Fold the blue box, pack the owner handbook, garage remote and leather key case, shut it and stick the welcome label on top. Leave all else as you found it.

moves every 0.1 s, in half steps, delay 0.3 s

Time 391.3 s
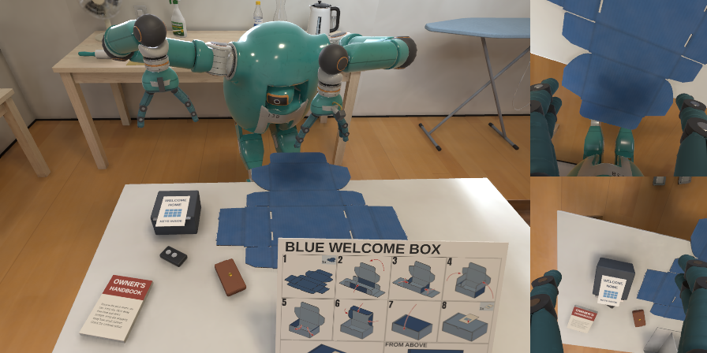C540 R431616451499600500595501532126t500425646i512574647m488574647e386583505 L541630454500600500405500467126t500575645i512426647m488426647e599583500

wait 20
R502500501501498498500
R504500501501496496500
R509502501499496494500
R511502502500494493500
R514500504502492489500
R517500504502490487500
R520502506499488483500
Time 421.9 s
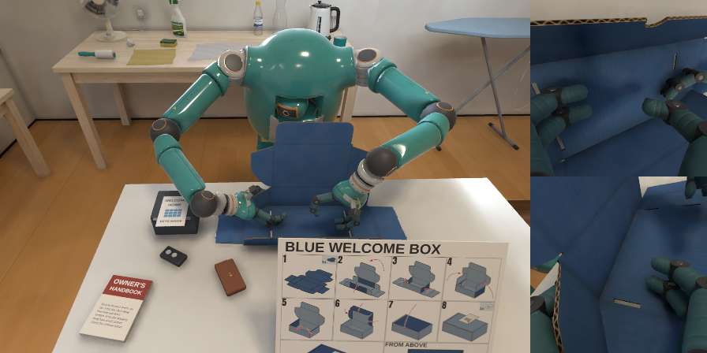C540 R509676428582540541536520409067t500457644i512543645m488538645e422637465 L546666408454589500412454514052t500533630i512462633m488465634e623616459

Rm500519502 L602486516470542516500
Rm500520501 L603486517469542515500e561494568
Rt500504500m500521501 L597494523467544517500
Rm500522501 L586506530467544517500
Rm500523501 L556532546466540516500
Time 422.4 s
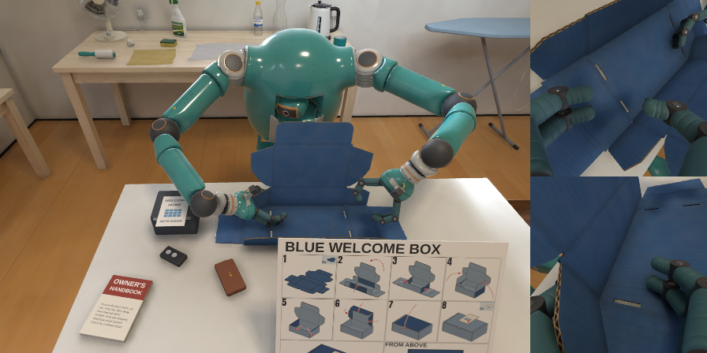C540 R509676428582540541536520409067t500457644i512543645m488539645e422637466 L574661413440580496434453558048t500533630i512468630m488468631e646616477

Rm500524500 L523554560463538517500
Rm500525500 L499568568464534515500
Rm500526500 L482570567467530514500
L458552547479522510500
Rt500503500m500527500 L434528517490510505500
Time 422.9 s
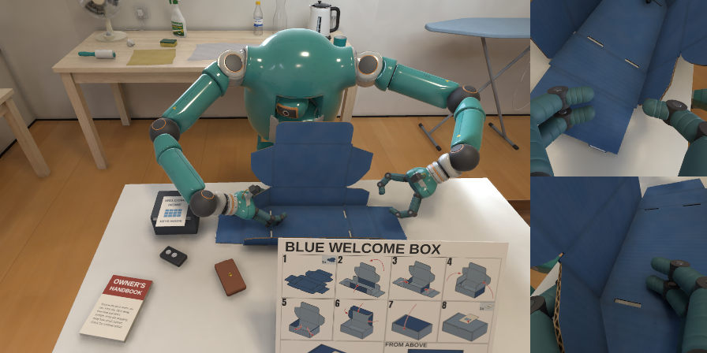C540 R509676428582540541535520409067t500457644i512543645m488539645e422637466 L588667426427568496468471590048t500533630i512468630m488468631e658619495

Rm500528499 L445512478496504502500e480522465
L468506450
Rm500529499 L479502434
Rm500530499 L475502431t500501501
Rm500531498 L460504441
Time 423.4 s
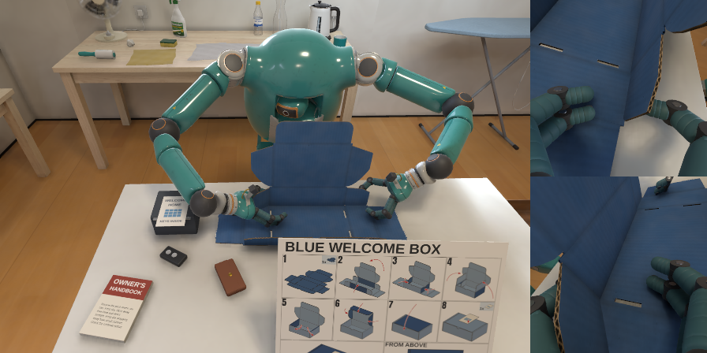C540 R509676429582540541535520409067t500457644i512543645m488539645e422637466 L576676431422563497482483597048t500533630i512468630m488468631e659626499

Rt500502500 L446504458
Rm500532498 L443502482t500499499
L447502501t500498498
Rm500533497 L449502512
L455502514
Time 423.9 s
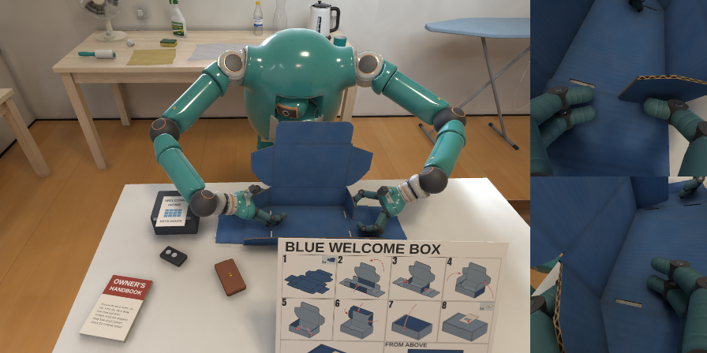C540 R509676429582540541536520409067t500457644i512543645m488540645e422637466 L566676418422563497482482597049t500534631i512468630m488468631e649632485

Rm500533497 L508500505
Rm500532497 L570496498e529480526
Rm500532497 L605494492t500501501
Rt500503499 L611494491t500501501
R503528499 L605494489
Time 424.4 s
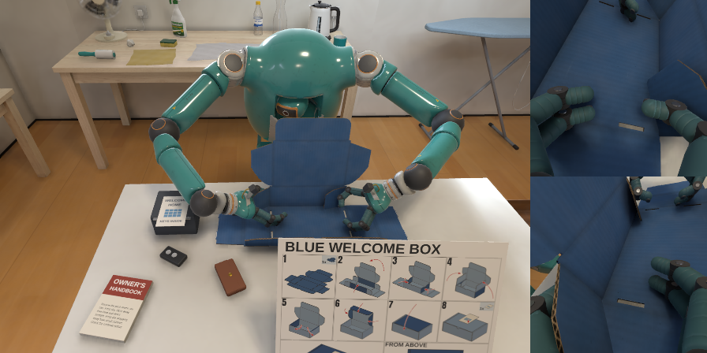C540 R509676429582540541536520409069t500456644i512543645m488542645e421637466 L560675421422563497482483597047t500532629i512468630m488468631e647633483

L600494482
L563498450
Rt500502500 L521504416
R502528501 L484506404
L464506412
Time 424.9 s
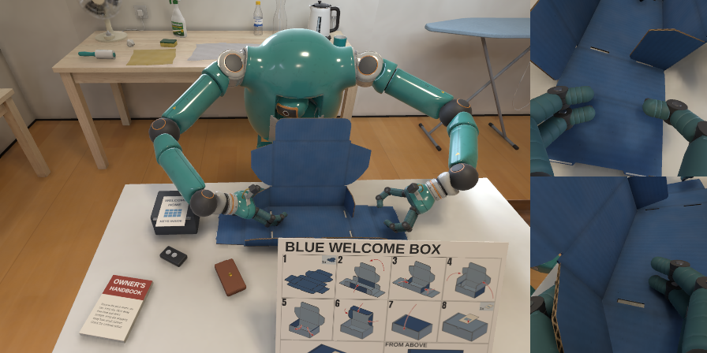C540 R509676429582540541536520409069t500457644i512543645m488542645e421637466 L588672417422563497482483597048t500533630i512468630m488468631e654628491

L444506447
L430504486
L450502525e518498516
L480504556
Rt500501500 L486504570
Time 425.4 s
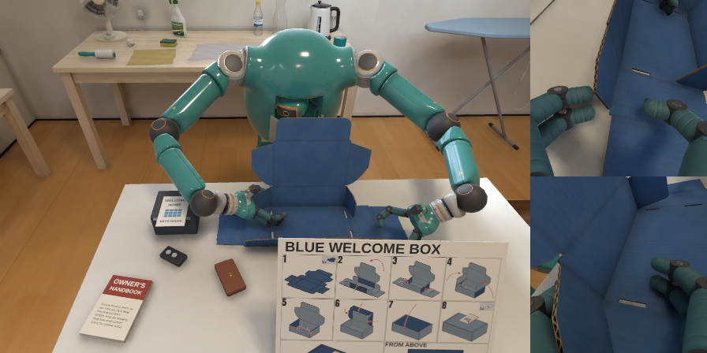C540 R509676429582540541536520409069t500457644i512543645m488543645e421637466 L580673399422562497483482597048t500533630i512468630m488468631e639632474

L472504565
L456502550i500502500
L443502532
L441504510i500503500
L443502492
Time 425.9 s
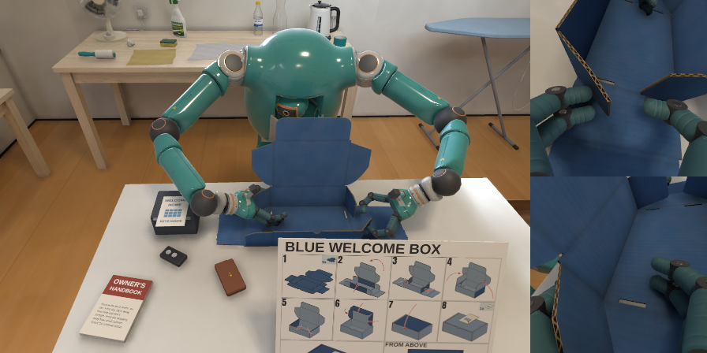C540 R509676429582540541536520409069t500457644i512543645m488543645e422637466 L572673414422563496482483597049t500533630i512466631m488468631e647631483

L447502482
Rt500501500 L451504480
L468504486
hold
hold
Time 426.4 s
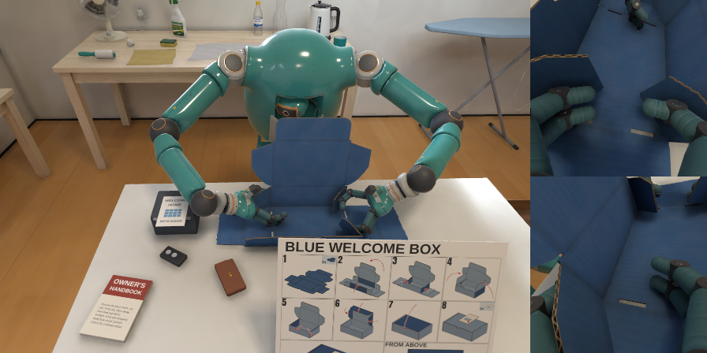C540 R509676429582540541536520409069t500457644i512543645m488543645e422637466 L558673416422563497482483597047t500533630i512469631m488468631e644633480

Rm500530497 Li500499500
Lt500501500
hold
L501504496
L502506494i500499500
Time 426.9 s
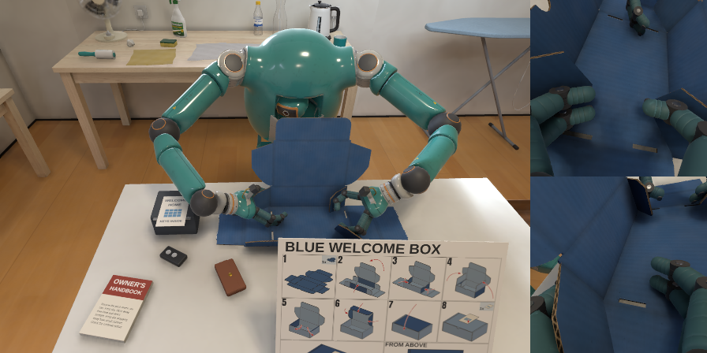C540 R509676429582540541536520409070t500457644i512543645m488543645e422637466 L554673414422563497482483597047t500533629i512469631m488468631e642634478

L502506494
hold
Rt500501500 L501504496i500498500
hold
Rm500529497
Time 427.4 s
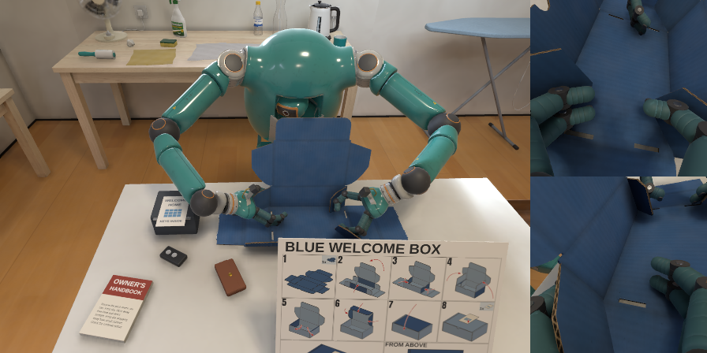C540 R509676429582540541536520409070t500457644i512543645m488543645e422637466 L554673414422563497482483597048t500534629i512469630m488468631e641634477

Rt500501500
Rt500501500 Li500500501m500501500
Rt500501500 L523498501t500491500i500509500m500509500
Rt500501500 L559488505t500488500i500512500m500512500
Rt500501500 L583482508502498501500t500489500i500512500m500512500e543474537
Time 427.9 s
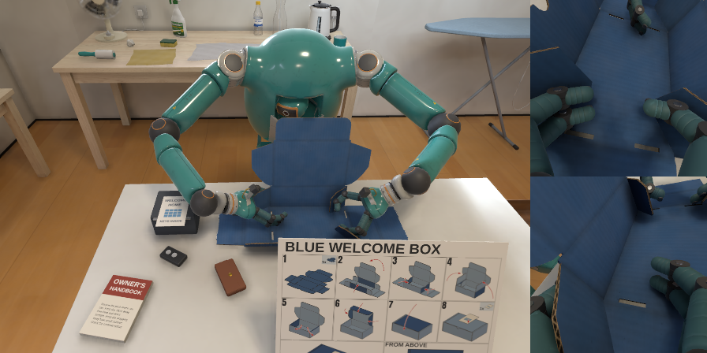C540 R509676429582540541536520409070t500457644i512543645m488543645e422637466 L554673414422563497482483597049t500534629i512468630m488468631e641634477

Rt500501500 L586480511501498503500t500490500i500512500m500512500e543472540
Rt500501500 L574470503497494508500t500493500i500511500m500510500
Rt500501500 L554456487496488514500t500494500i500505500m500505500
Rt500501500 L526444471493480522500
Rt500501500 L498438458490472527500t500497496i500507497m500507497
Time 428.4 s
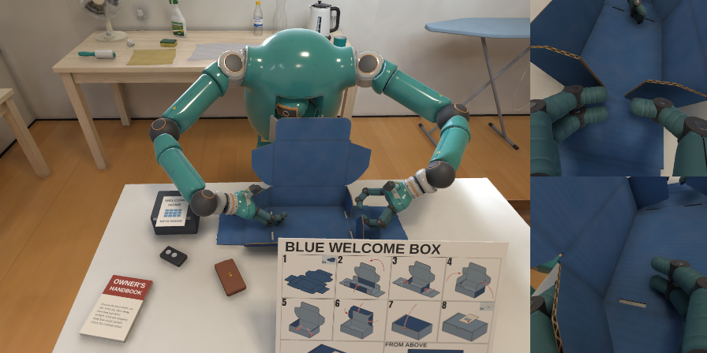C540 R509676429582540541536520409070t500456644i512543645m488543645e421637466 L571669416421562495480483597019t500519630i512483631m488484631e649629485

Rt500501500m500528498 L476446456487474527500t500499500i500503500m500502500
Rt500501500 L461460458487478527500t500498499i500503499m500503499
Rt500501500 L447482463488484523500t500492496i500506497m500506497
Rt500501500 L441502473487492516500t500499500i500501500m500501500
Rt500501500 L441516481490498512500t500501502i500497501m500497501
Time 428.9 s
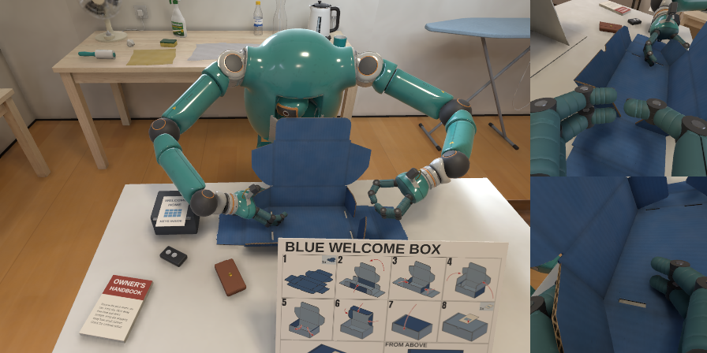C540 R509676429582540541536520409070t500456644i512543645m488543645e421637466 L572653408413542473465486592007t500514629i512490630m488490630e654629491

Rt500501500 L446524484491498511500i500496502m500496502
Rt500501500 L463530490
Rt500501500 L484534499498500503500e490520501
Rt500501500 L497528501
Rt500501500
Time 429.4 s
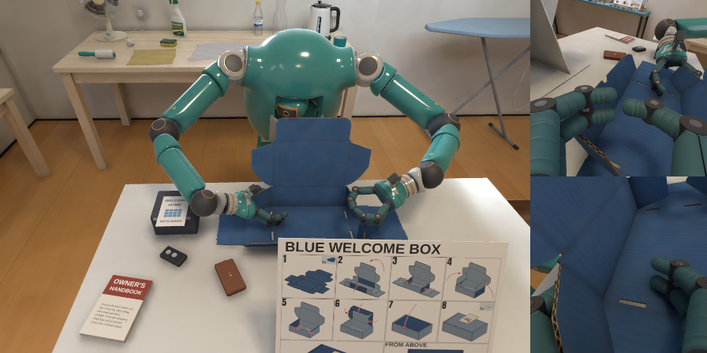C540 R509676429582540541536520409070t500456644i512543645m488543645e421637466 L557654402410527465461490592005t500512629i512490630m488490630e648639488

Rt500501500
L502506497
hold
L502508497
L499510497m500499500
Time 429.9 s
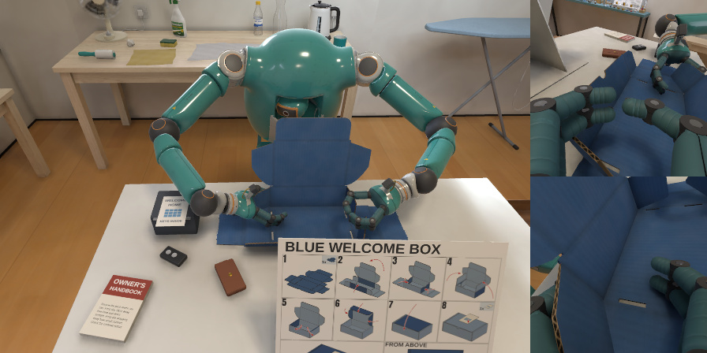C540 R509676429582540541536520409070t500456644i512543645m488543645e421637466 L556658403410526465461490592006t500512629i512489630m488490630e646642488

Rm500527498 L499512497m500499501
L499514497
L498514499
L495514504502500501500
L493512510499500502500
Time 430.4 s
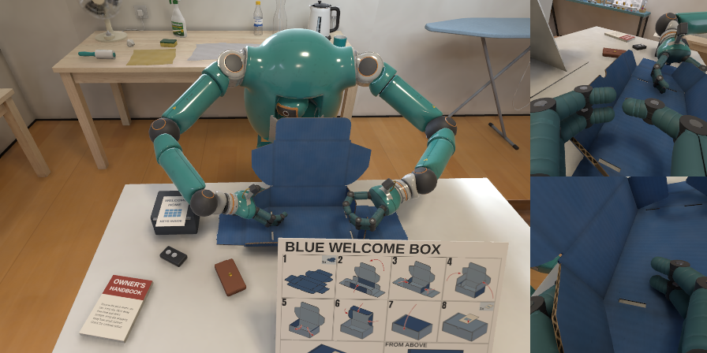C540 R509676429582540541536520409070t500456644i512543645m488543645e422637466 L556658403410526465461491592006t500513629i512489630m488489631e646642488

L491514513499500502500
L492516516499500502500m500501500
L494518517499500502500
L496518517499500502500
L496518517498500503500
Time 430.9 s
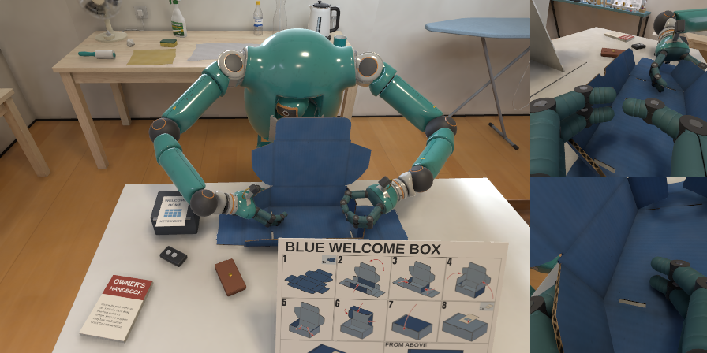C540 R509676429582540541536520409070t500456644i512543645m488543645e422637466 L555659405410525464461494592007t500513629i512489630m488488631e647643489

L498516511
L501514503501502503500
hold
Rm500526499
hold
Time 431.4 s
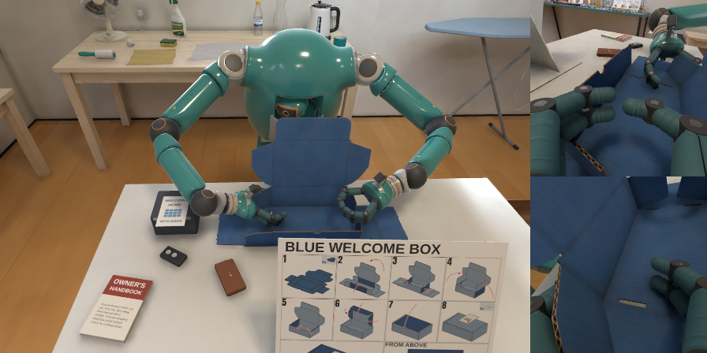C540 R509676429582540541536520409070t500456644i512543645m488544645e422637466 L554660410411524462461498592006t500513629i512489630m488490631e649644493

R501524498516498505500 L499516497503500502500m500499500
R502520497524498506500 L499522502501500503500
R503520495529498507500t500501500 L498526506496500502500
R503520495532498506500 L498528506492502502500
R503520495527498506500m500525498 L498528503489502502500
L498526499489502502500m500498501
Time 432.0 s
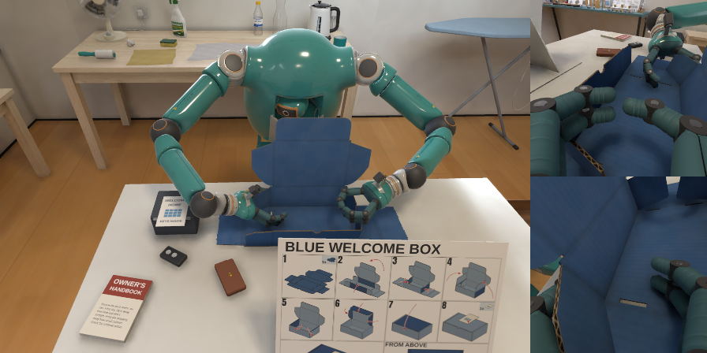C540 R509675429582538543536525410071t500455644i512543645m488544646e423637465 L554661411411524462461500592006t500513629i512489630m488490630e649645494

Rm500524498 L498524496491502503500
L496522495493502503500m500497501
R504522501t500503499 L493524496497500505500
Rm500523498 L492524495499502504500
R503522502506498506500 L491524496501502503500t500499500
